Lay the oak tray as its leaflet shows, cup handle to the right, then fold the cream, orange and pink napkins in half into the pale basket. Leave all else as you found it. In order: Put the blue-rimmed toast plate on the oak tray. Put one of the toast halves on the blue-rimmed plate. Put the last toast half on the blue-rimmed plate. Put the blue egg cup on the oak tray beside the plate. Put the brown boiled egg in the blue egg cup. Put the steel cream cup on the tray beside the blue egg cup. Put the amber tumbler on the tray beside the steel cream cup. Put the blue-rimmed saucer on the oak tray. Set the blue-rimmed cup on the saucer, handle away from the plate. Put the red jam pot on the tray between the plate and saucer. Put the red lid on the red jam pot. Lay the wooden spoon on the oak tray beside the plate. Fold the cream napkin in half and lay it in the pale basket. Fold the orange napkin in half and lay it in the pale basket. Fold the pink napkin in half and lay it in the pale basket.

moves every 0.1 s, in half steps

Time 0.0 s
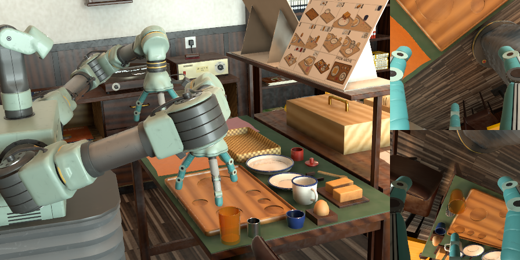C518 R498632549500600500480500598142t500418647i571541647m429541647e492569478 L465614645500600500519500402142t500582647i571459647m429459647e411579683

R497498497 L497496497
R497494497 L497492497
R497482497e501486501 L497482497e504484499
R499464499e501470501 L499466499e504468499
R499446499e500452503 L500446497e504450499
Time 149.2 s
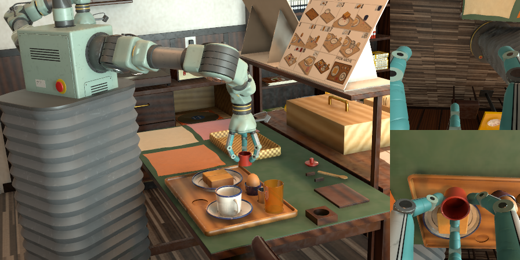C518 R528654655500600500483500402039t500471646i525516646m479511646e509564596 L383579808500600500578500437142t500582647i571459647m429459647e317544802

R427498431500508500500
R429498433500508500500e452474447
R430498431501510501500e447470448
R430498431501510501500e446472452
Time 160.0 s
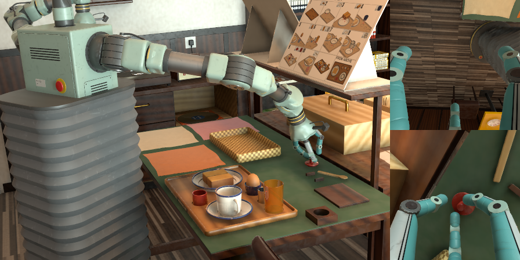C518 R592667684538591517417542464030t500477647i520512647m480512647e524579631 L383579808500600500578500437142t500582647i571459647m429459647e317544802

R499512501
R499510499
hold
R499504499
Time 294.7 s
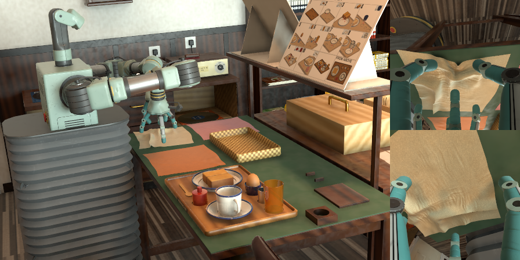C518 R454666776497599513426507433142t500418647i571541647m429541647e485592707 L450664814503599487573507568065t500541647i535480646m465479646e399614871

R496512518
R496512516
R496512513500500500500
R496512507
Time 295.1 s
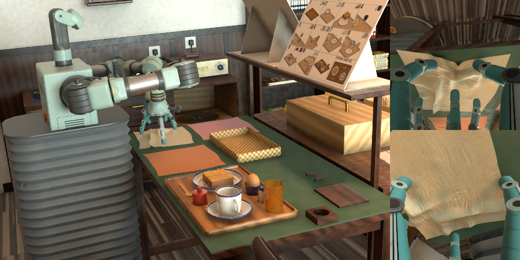C518 R454668779498599512426506433142t500418647i571541647m429541647e484594710 L450664814503599487573507568065t500541647i535480646m465479646e399614871

R496512504
R499510501
R499508499
hold
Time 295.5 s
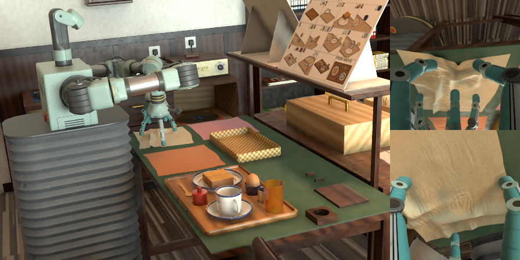C518 R453670780497599512426506433142t500418647i571541647m429541647e484595711 L450664814503599487573507568065t500541647i535480646m465479646e399614871

hold
hold
R499498499500500500500
R499498501
hold
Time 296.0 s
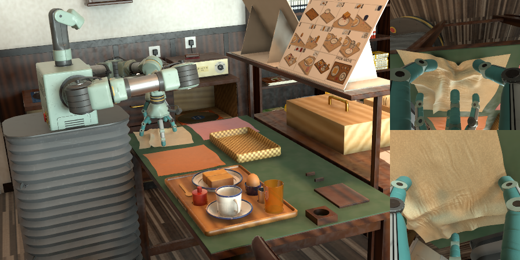C518 R453670780498599512426506433142t500418647i571541647m429541647e484595712 L450664814503599487573507568065t500541647i535480646m465479646e399614871

R499498504
R497498506
R496498507i499499500
R496498507
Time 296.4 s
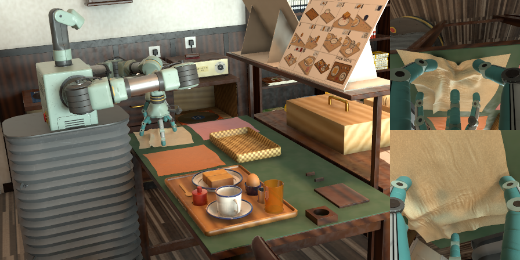C518 R453670781498599512426506433142t500418647i572542646m429541647e483595713 L450664814503599487573507568065t500541647i535480646m465479646e399614871

R496498507i498499500
R496498507
R497498509
R499498507
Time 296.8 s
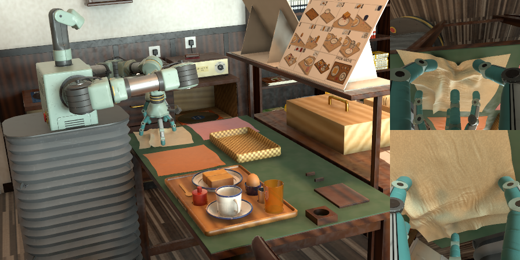C518 R453671783498599512426506433142t500418647i571541646m429541647e483595714 L450664814503599487573507568065t500541647i535480646m465479646e399614871

R499498507i499500501
R497498506
R496498507
R496498507i499499501
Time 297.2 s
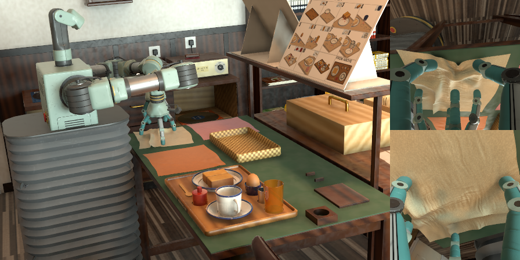C518 R452671784498599512426506433142t500418647i572542646m429541647e483596715 L450664814503599487573507568065t500541647i535480646m465479646e399614871

R496498507
R496498507
R497498506i498498501
R499498507i497498501
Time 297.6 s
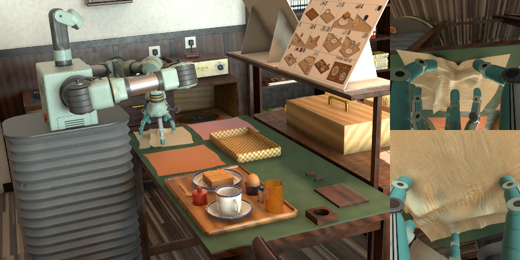C518 R452671786498599512426506433142t500418647i572542646m429541647e482596717 L450664814503599487573507568065t500541647i535480646m465479646e399614871

R499498507
R496498507
R496498507
R497498506
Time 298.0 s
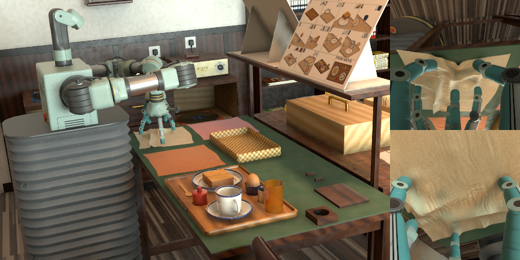C518 R452671787498599512426506433142t500418647i571541647m429541647e482596718 L450664814503599487573507568065t500541647i535480646m465479646e399614871

R497498506
hold
Ri499499501
hold
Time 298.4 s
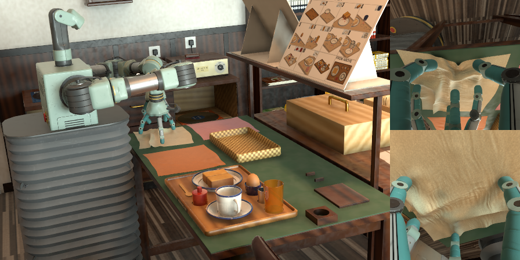C518 R452671788498599512426506433142t500418647i571541647m429541647e481596719 L450664814503599487573507568065t500541647i535480646m465479646e399614871

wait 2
R500496497i499500500
R501496499
R504496499
R504496499
R507496499i501500500
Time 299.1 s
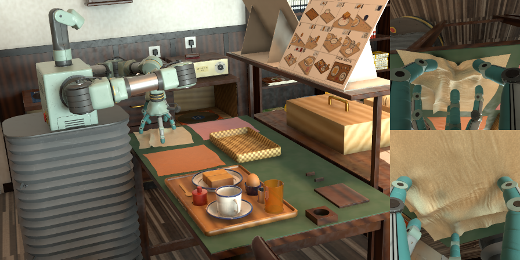C518 R452670788498599512426506433142t500418647i570540647m429541647e481596719 L450664814503599487573507568065t500541647i535480646m465479646e399614871

hold
R507498499
R506498500
R507498499
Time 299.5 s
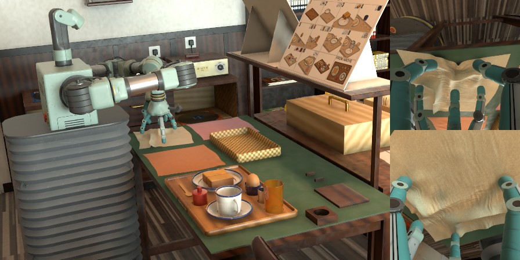C518 R453670788498599512426506433142t500418647i571541647m429541647e482596718 L450664814503599487573507568065t500541647i535480646m465479646e399614871

R506498500
R507498499
R507498499
R507498499
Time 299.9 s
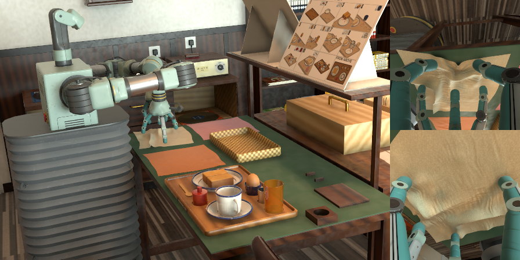C518 R455670789497599512426506433142t500418647i571541647m429541647e482596718 L450664814503599487573507568065t500541647i535480646m465479646e399614871

hold
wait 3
R499500499
R499502499
R499504499
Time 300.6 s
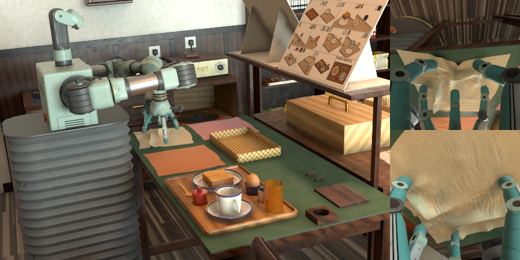C518 R455670789498599512426506433142t500418647i571541647m429541647e482596718 L450664814503599487573507568065t500541647i535480646m465479646e399614871

R497506497
hold
R493504496
R493504496i499500500
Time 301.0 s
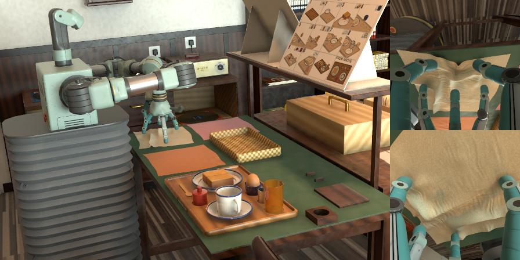C518 R455671789498599511426506433142t500418647i572541647m429541647e481596719 L450664814503599487573507568065t500541647i535480646m465479646e399614871

R491504494
R491502494
R489502494i497502500
R489502494
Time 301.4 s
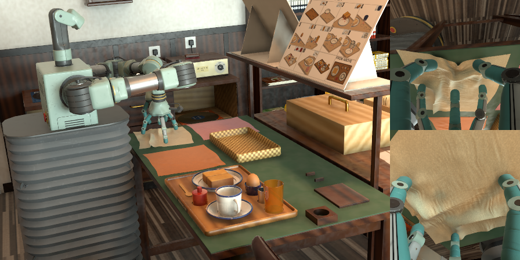C518 R454671789498599511427506432142t500418647i573538646m429541647e481596719 L450664814503599487573507568065t500541647i535480646m465479646e399614871

R489502494i496504501
R489502494i496505501
R490502496i496504501
R489502494i495504501
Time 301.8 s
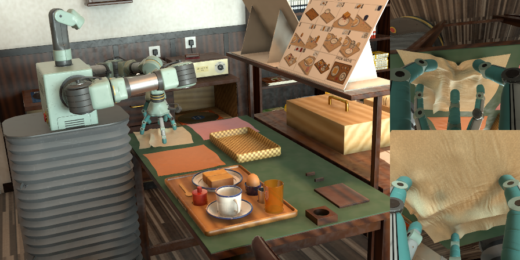C518 R453671788498599511427506432142t500418647i573540646m429541647e481596719 L450664814503599487573507568065t500541647i535480646m465479646e399614871

R489502494i495504501
hold
Ri494504502
Ri494504502
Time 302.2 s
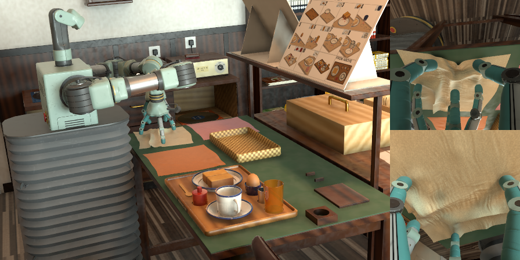C518 R452671788498599511427506432142t500418647i573541646m429541647e481596719 L450664814503599487573507568065t500541647i535480646m465479646e399614871

hold
hold
R493502496i493504501
R490502496
R489502494
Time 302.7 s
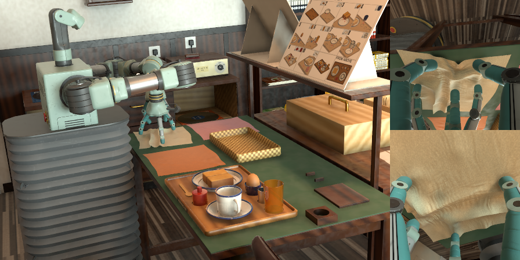C518 R452671788498599511427506432142t500418647i571542646m429541647e481596720 L450664814503599487573507568065t500541647i535480646m465479646e399614871

R489502494
R490502496i494503501
R489502497
R487502496
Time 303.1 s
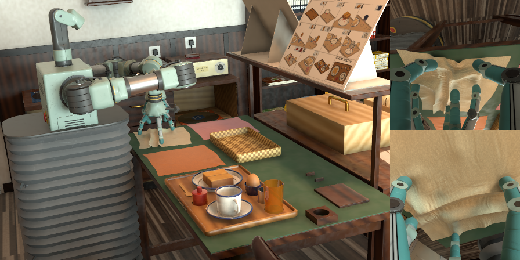C518 R450671788498599511427506432142t500418647i571542646m429541647e481596720 L450664814503599487573507568065t500541647i535480646m465479646e399614871

R487502496
R487502496
R487502496i494502502
R489502494
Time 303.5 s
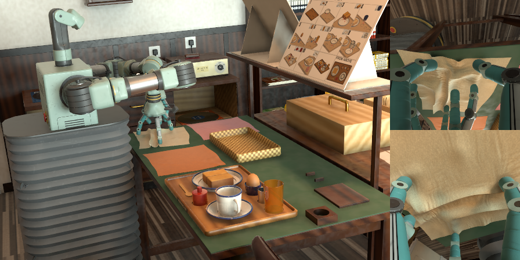C518 R449671788498599511427506432142t500418647i571542646m429541647e481596720 L450664814503599487573507568065t500541647i535480646m465479646e399614871

R489502494
Ri494501502
hold
Ri495501501
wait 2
